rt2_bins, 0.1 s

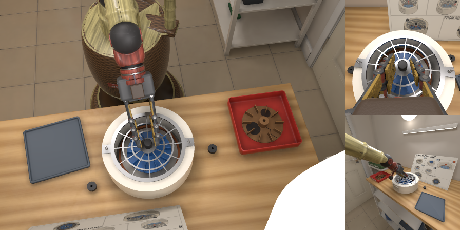R 570 285 126, 62 33 -71, 47 -88 0, 35. Camera 942 459 1025, -45 -12 -88, -25 97 0

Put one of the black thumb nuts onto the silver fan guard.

0 128 128 136 128 128 128 187
